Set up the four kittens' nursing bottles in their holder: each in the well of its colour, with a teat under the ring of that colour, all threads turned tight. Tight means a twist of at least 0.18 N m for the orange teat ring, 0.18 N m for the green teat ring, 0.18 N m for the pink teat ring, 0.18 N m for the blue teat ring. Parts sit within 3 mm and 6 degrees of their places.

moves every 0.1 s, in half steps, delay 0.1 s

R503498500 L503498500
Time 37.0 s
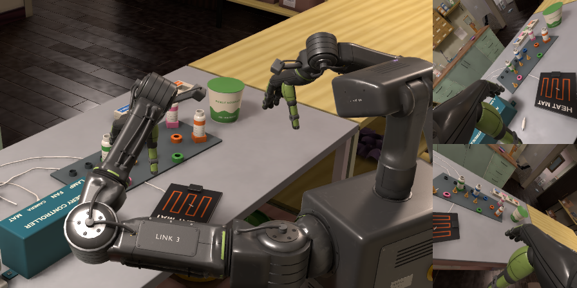C529 R543690631500600500449500586096t515488623i521606624m504606625r487607622l472604602e628666625 L465692582500600501551500414096t515512623i521394624m504394625r487393622l472396602e454683500

R503494500 L503492500
R501484498e500486500 L503482500e500484500
R502468497e500470500 L503468500e500470500
R504454498e500460500 L502454497e500460503
R503448500e498456499 L502450497e501458506
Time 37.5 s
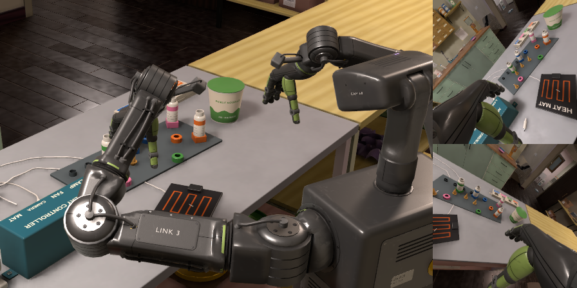C529 R543683631500600500449500586096t515488623i521606624m504606625r487607622l472604602e627660624 L465686582501600501551500414096t515512623i521394624m504394625r487393622l472396602e454677500

R503454500e498458499 L503452500e500460503
R503460500e500462500 L503458500e500462503
R503460500e499464502 L503460500e500462500
R503456500e499460502 L503456500e500458500
R502456497e500456500 L503454500e500456500
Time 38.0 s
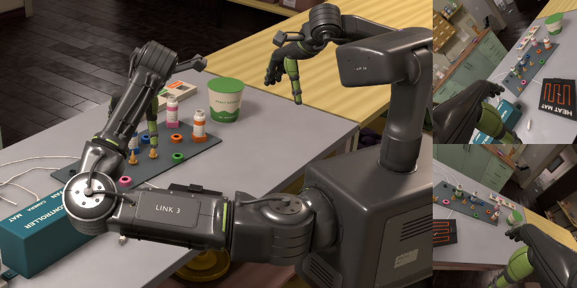C529 R543671631500600500449501586096t515488623i521606624m504606625r487607622l472604602e627649624 L465674583501600501551500414096t515512623i521394624m504394625r487393622l472396602e454666500

R502458497e500458500 L504458498e500460500
R503458500e500462500 L502460497e500462500
R503460500e500464500 L501460498e500462500
R504466498e499468502 L503466500e500466500
R504478498e500474503 L504476498e500472497
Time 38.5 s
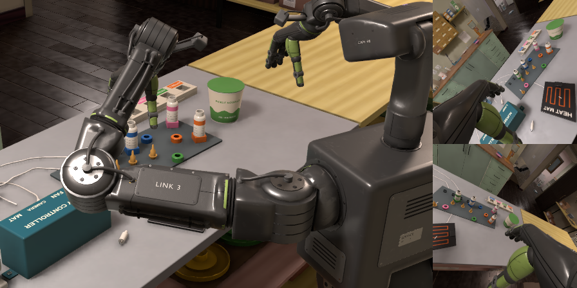C529 R543660631500600500449500586096t515488623i521606624m504606625r487607622l472604602e627638624 L465663582501600501551500414096t515512623i521394624m504394625r487393622l472396602e454655500

R503492500
hold
hold
hold
hold
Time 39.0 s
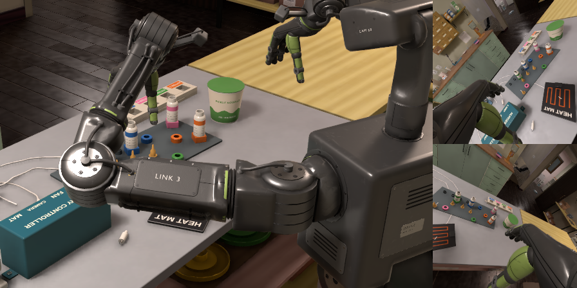C529 R543660631500600500449500586096t515488623i521606624m504606625r487607622l472604602e628637625 L465663582501600501551500414096t515512623i521394624m504394625r487393622l472396602e454654499

B500499501
B500497505
B500493512
B501488520
B501483527
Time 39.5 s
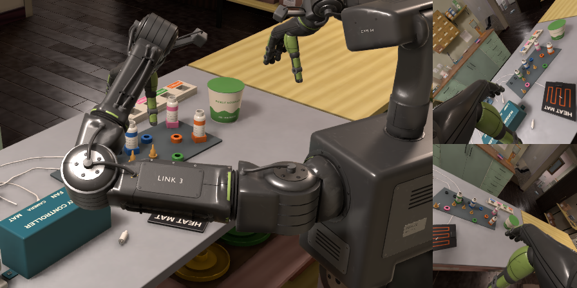C529 R541660631501600500445500584096t515488623i521606624m504606625r487607622l472604602e626637628 L465662579501600501555500416096t515512623i521394624m504394625r487393622l472396602e457653497

B501479533
B502476539
B503472546
B503468552
B503465557
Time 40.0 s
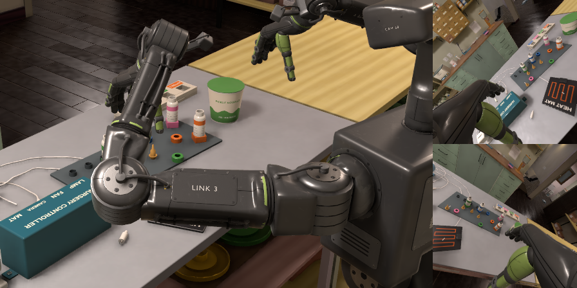C529 R535660631501600500434501575096t515488623i521606624m504606625r487607622l472604602e619637641 L467662568500600501567500425096t515512623i521394624m504394625r487393622l472396602e472653485

B503462562
B504459567
B505457571
B505455574
B505453578
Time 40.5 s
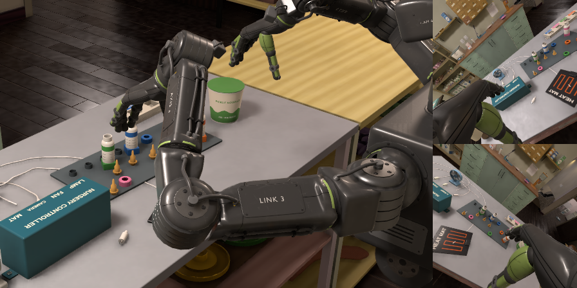C529 R523660629500600500417500555096t515488623i521606624m504606625r487607622l472604602e602637660 L474662551500600501583500445096t515512623i521394624m504394625r487393622l472396602e500653471

B505451581
B506450582
B506449583
B506449583
B506449583
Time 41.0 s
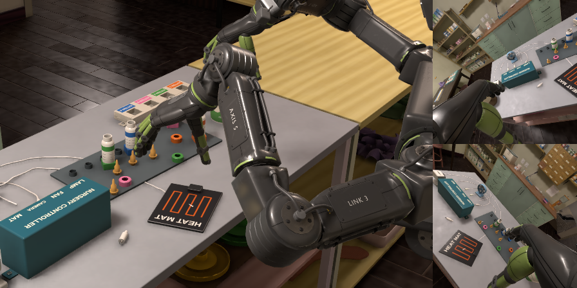C529 R510660621501600500403501524096t515488623i521606624m504606625r487607622l472604602e576637676 L490662531500600501597500476096t515512623i521394624m504394625r487393622l472396602e537653465

B506449583
B506450582
B505452580
B505453577
L502498500 B505455574
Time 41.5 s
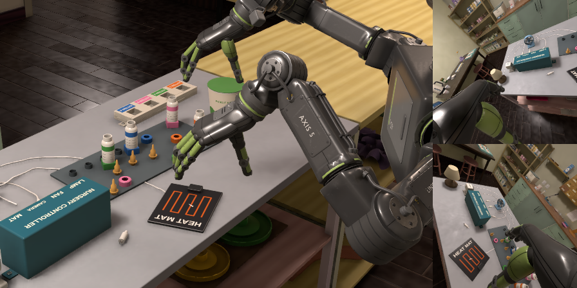C529 R500660611501600500400501494096t515488623i521606624m504606625r487607622l472604602e546637683 L508662519500600501600500507096t515512623i521394624m504394625r487393622l472396602e574654471

B505457571
B504459567
B503462562
B503466556
B503469551
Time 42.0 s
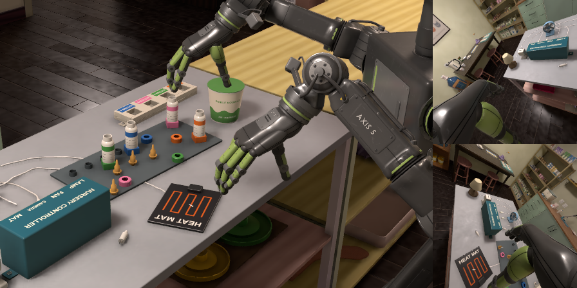C529 R495660602500600500405501470096t515488623i521606624m504606625r487607622l472604602e522637682 L525662515499600501595500530096t515512623i521394624m504394625r487393622l472396602e601654483

B502472545
B502476539
B501480533
B501485526
B501489519
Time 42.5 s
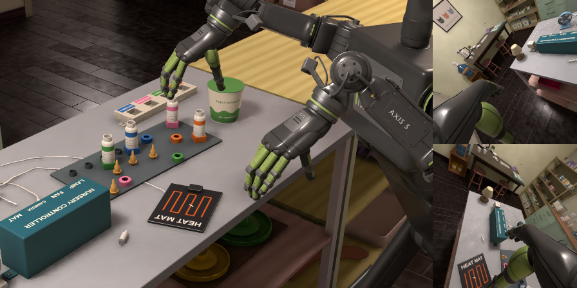C529 R494660597500600500409501459096t515488623i521606624m504606625r487607622l472604602e509637679 L533662514499600500591500542096t515512623i521394624m504394625r487393622l472396602e615653493

B501493511
hold
hold
hold
hold
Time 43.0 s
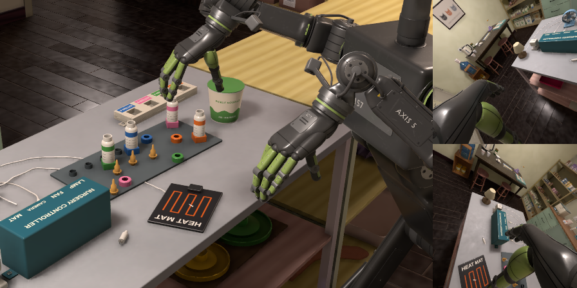C529 R493660595500600500410501457096t515488623i521606624m504606625r487607622l472604602e507637679 L535662513499600501590500543096t515512623i521394624m504394625r487393622l472396602e616653494

hold
hold
E498501
E483505
E456513
